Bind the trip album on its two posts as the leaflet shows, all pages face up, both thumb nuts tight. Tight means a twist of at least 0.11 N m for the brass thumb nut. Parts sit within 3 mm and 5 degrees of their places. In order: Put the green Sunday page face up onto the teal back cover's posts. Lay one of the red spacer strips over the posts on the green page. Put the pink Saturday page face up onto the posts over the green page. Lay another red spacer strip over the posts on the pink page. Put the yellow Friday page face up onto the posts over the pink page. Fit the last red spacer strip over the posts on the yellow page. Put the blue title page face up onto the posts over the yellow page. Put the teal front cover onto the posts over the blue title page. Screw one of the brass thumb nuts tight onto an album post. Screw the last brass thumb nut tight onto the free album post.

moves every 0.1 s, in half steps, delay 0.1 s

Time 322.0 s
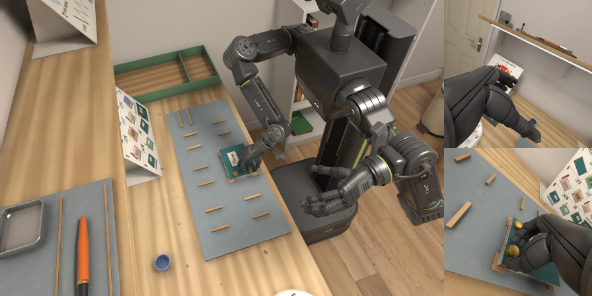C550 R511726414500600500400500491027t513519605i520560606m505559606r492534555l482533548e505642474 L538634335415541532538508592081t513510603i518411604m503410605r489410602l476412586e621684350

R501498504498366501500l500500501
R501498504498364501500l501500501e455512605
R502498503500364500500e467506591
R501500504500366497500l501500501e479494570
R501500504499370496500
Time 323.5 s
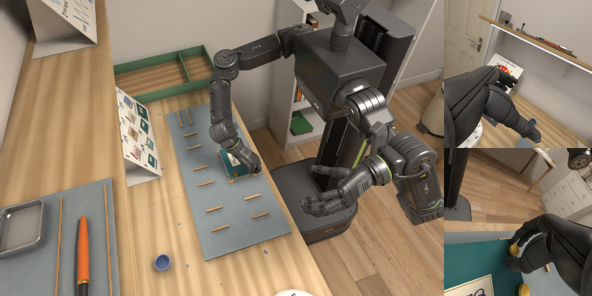C550 R510726414500600500592500462027t513519605i520559605m506559605r492534555l482533550e493666494 L537634335415541532538508592081t513510603i518411604m503410605r489410602l476412586e621684350

hold
hold
hold
R501498502500500500500
hold
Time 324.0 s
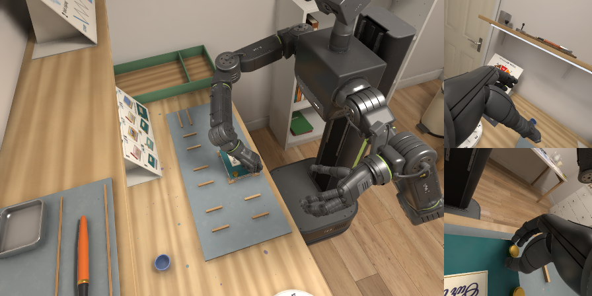C550 R511726414500600500596501471027t513519605i520559605m506559605r492534555l482533550e494667490 L537634336415541532538508592081t513510603i518411604m503410605r489410602l476412586e621684350

R500498503t500505500i500497500m500496500
Rt500506500i500496500m500495500
hold
Rt500505500i500496500m500495500
Rt499500500i500496500m500495500
Ri500496500m500497500
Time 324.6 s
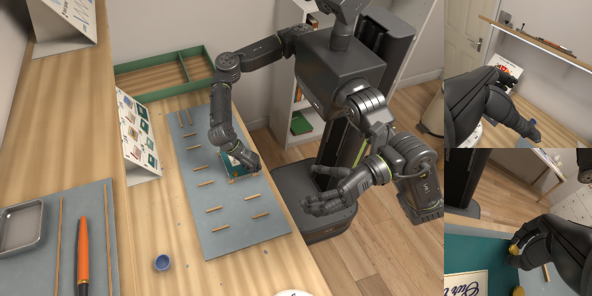C550 R510726414500600500596500471017t513524605i520555605m506554605r492534555l482533550e494667490 L537634336415541532538508592081t513510603i518411604m503410605r489410602l476412586e621684350

Ri500496500m499500499
R501500502t500506499i499500500m499498499
Rt501512497i499498499m499495498r500500498l500500499
Rt501513496i499497498l500500498
R501500502500516500500t501511497r500500497
R501500502498554501500t500510497m500495498l501500498
R501500502498592501500r500500498l501500498e476472562
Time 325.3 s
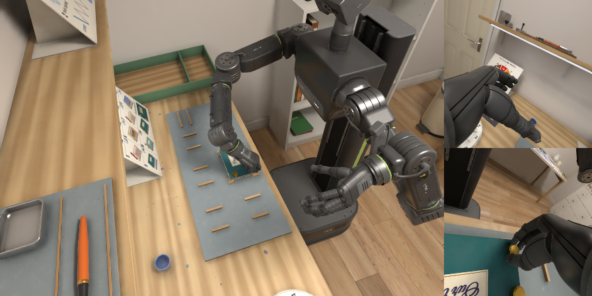C550 R510726414500600500595500469014t513526604i520552605m505552605r492533554l482533548e494667491 L537634336415541532538508592081t513510603i518411604m503410605r489410602l476412586e621684350

R501498502498614501500i499496499r500500498
R501498502497614500500t500512497i499495499m500494498r500500498l500500498
R501498502497598500500t500513496m500493498r500500498l500500498e497408520
R501498502496580498500i499494499r500500498
R501498502497568500500t500514496r500500498l500501498
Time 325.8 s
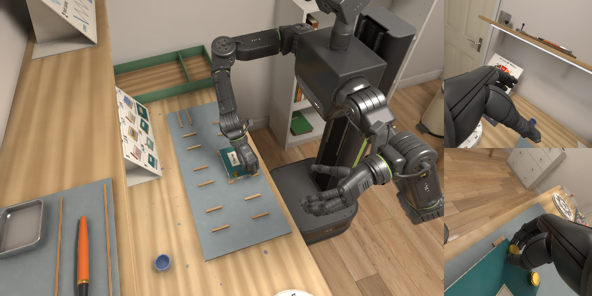C550 R511726414498600501550502413014t513526605i520552605m505552605r492533551l482533545e490655502 L538634336415541532538508592081t513510603i518411604m503410605r489410602l476412586e621684350

R502498503499564498500r500501498e527408463
R502500503499564498500e507476492
R502500503499568498500
R500498503497572500500
R498498501498586501500t503513496m500491496r500501499l500501499
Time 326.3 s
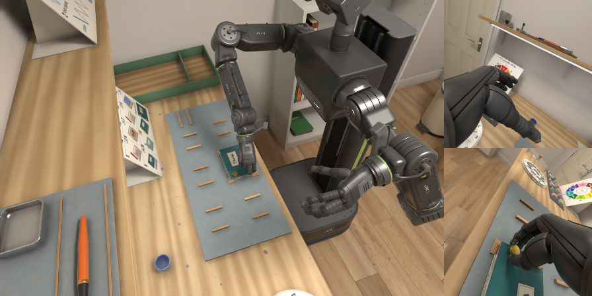C550 R511726414500600501508501400013t511526604i520551605m505553606r492534548l482534543e492642499 L538634335415541532538508592081t513510603i518411604m503410605r489410602l476412586e621684350

R498498501498604501500
R500498500498618501500e509550451
R500498500498626501500e522520425
R501498502500626503500i499495498m499492497r499501500e535506405
R501498502500626503500e555464386
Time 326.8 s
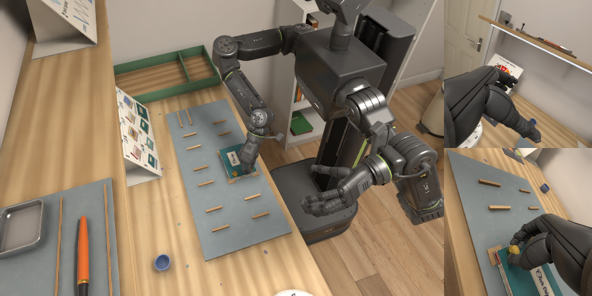C550 R511726414501600500441501420013t512526605i520551605m506553605r492535547l482535542e492653494 L537634336415541532538508592081t513510603i518411604m503410605r489410602l476412586e621684350

R502498503501626502500e579428373
R501496504501624502500e595410376
R502496503502594503500e580434410
R502496503502554503500
hold
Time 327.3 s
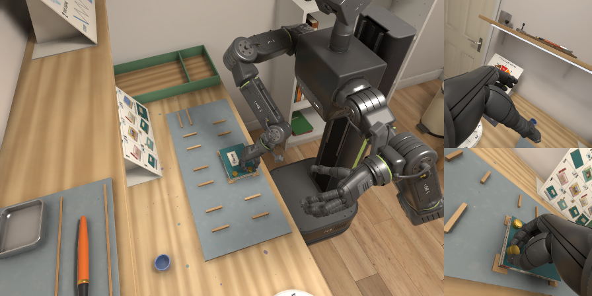C550 R511726414500600499400500504013t512526604i520551605m506553605r491536547l482535542e507641471 L538634335415541532538508592081t513510603i518411604m503410605r489410602l476412586e621684350

Rt503511497i499496499
Rt503509497i500497499m499494497
hold
Rt501506499i500498500m500496499
Rt500501500i499499500m501499500
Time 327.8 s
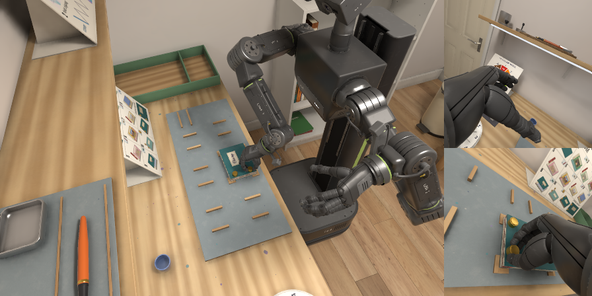C550 R511726414499600500401499514014t513526604i520552605m505553605r491536547l482535542e509640469 L537634336415541532538508592081t513510603i518411604m503410605r489410602l476412586e621684350

Rt499499500i499500500m501501500
Rt499499500i499501500m500501500
Rt500498500i500502500m500502500
Rt500498500i500503500m500503500
Rt500495500i500506500m500505500r500500501l500499502
Ri500504500r501497503
Rr500499505l501498505
